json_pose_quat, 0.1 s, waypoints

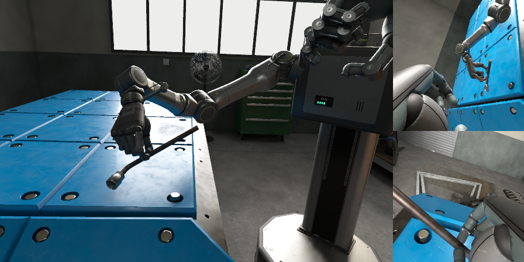R 821 -273 113, -14 29 -95, 79 61 7, 0, tips 19 43 127, 22 68 130, 8 54 75, -12 52 66, -26 50 60. L 809 139 380, 46 -31 -84, 16 95 -26, 19, tips 20 -30 128, 20 -82 130, 7 -52 88, -12 -48 78, -26 -47 71. Camera 1207 260 398, -70 -65 -29, -69 73 4
{"right": {"position": [0.821, -0.273, 0.113], "rotation": [0.127, -0.430, -0.888, -0.099], "gripper": 0.000, "thumb": [0.019, 0.043, 0.127], "index": [0.022, 0.068, 0.130], "middle": [0.008, 0.054, 0.075], "ring": [-0.012, 0.052, 0.066], "little": [-0.026, 0.050, 0.060]}, "left": {"position": [0.809, 0.139, 0.380], "rotation": [0.246, 0.048, 0.957, -0.148], "gripper": 0.019, "thumb": [0.020, -0.030, 0.128], "index": [0.020, -0.082, 0.130], "middle": [0.007, -0.052, 0.088], "ring": [-0.012, -0.048, 0.078], "little": [-0.026, -0.047, 0.071]}}

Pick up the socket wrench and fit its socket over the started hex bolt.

{"right": {"position": [0.820, -0.252, 0.134], "rotation": [0.237, -0.519, -0.809, -0.141], "gripper": 0.001, "thumb": [0.024, 0.063, 0.116], "index": [0.026, 0.048, 0.115], "middle": [0.008, 0.054, 0.074], "ring": [-0.012, 0.052, 0.065], "little": [-0.026, 0.050, 0.061]}, "left": {"rotation": [0.247, 0.052, 0.957, -0.145], "thumb": [0.020, -0.029, 0.128], "index": [0.020, -0.081, 0.129], "ring": [-0.012, -0.048, 0.079], "little": [-0.025, -0.046, 0.071]}}
